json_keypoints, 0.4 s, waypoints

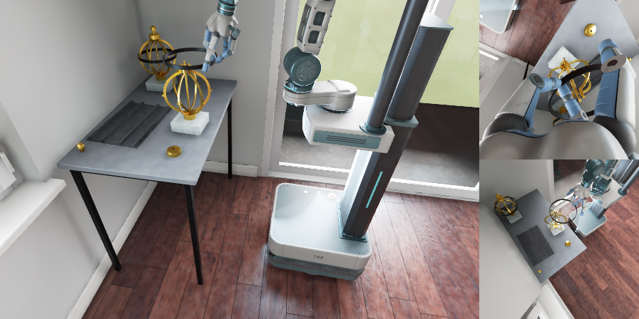R 522 100 1096, 25 -5 -97, 96 -11 25, 0, tips 0 -7 156, 97 0 156, 0 8 157, -98 0 156. Base. Camera 245 1113 1457, 14 -77 -62, -98 -19 2
{"arm": {"points": [492.4, 105.3, 1212.3, 512.7, 100.9, 1093.7, 531.9, 98.7, 1098.7], "thumb": [0.0, -7.1, 156.0], "index": [96.9, 0.0, 155.7], "middle": [0.0, 8.4, 156.9], "ring": [-97.6, 0.0, 155.6]}, "base": [0.0, 0.0, 0.000]}

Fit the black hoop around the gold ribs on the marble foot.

{"arm": {"points": [532.2, 60.2, 1157.8, 553.5, 56.1, 1039.3, 572.7, 54.0, 1044.5], "thumb": [0.0, 11.2, 144.8], "index": [97.7, 0.0, 155.5], "middle": [0.0, -32.4, 118.1], "ring": [-97.5, 0.0, 155.6]}, "base": [0.2, 0.0, 0.000]}
